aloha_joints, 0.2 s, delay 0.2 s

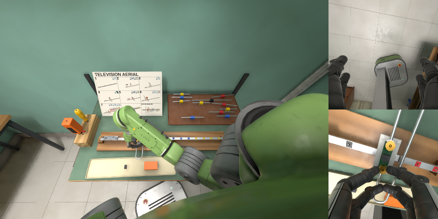R joints -31 -27 76 56 129 139 -105, 389 -2 80, -6 0 -100, -12 -99 1, 10, tips 18 -13 146, 18 13 146, -18 6 143, -18 -6 143. L joints 100 -29 73 74 73 -162 136, 19 541 134, 0 0 -100, 96 -28 0, 126, tips 18 74 147, 18 -74 147, -18 -74 147, -18 74 147. Torso joints 792. Base. Head -25 55. Camera 97 -29 768, 52 -24 -82, -42 -91 0
[1.749, -0.509, 1.276, 1.290, 1.269, -2.832, 2.376, 1.00, 0.018, 0.074, 0.147, 0.018, -0.074, 0.147, -0.018, -0.074, 0.147, -0.018, 0.074, 0.147, -0.538, -0.471, 1.324, 0.985, 2.250, 2.425, -1.832, 0.08, 0.018, -0.013, 0.146, 0.018, 0.013, 0.146, -0.018, 0.006, 0.143, -0.018, -0.006, 0.143, 0.792, 0.000, 0.000, 0.000, -0.436, 0.961]

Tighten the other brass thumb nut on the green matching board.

[1.749, -0.509, 1.275, 1.291, 1.269, -2.832, 2.376, 1.00, 0.018, 0.074, 0.147, 0.018, -0.074, 0.147, -0.018, -0.074, 0.147, -0.018, 0.074, 0.147, -0.539, -0.369, 1.101, 1.187, 2.242, 2.475, -0.930, 0.00, 0.018, -0.004, 0.143, 0.018, 0.001, 0.142, -0.018, 0.002, 0.141, -0.018, -0.002, 0.141, 0.792, 0.000, 0.000, 0.000, -0.436, 0.961]
